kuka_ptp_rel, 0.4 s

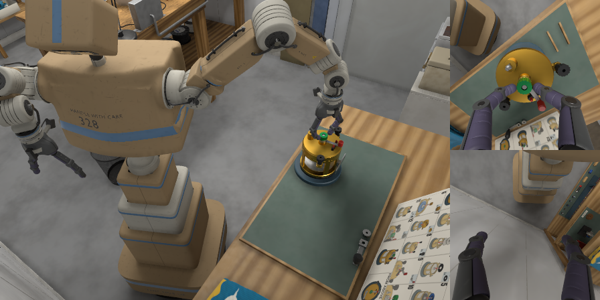R joints 134 13 -95 122 -70 38 114, 265 -101 286, 0 0 -100, 0 100 0, 126, tips 0 -74 146, 0 74 147. L joints -4 138 -109 102 23 37 32, -42 672 196, 0 0 -100, -53 85 0, 28, tips 0 22 145, 0 -22 146. Torso joints 486. Base. Camera 773 534 999, -66 -17 -74, -16 98 -8

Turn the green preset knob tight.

R: PTP_REL {A1 0.03, A2 -0.01, A3 0.00, A4 -0.06, A5 -0.02, A6 0.04, A7 -0.05}
L: PTP_REL {A1 7.90, A2 2.10, A3 3.55, A4 0.70, A5 -13.15, A6 0.59, A7 45.91}
L: GRIP(29.9)
L: SET_thumb({thumb_x 0.0, thumb_y 1.2, thumb_z 0.2})
L: SET_index({index_x 0.0, index_y -1.5, index_z 0.2})
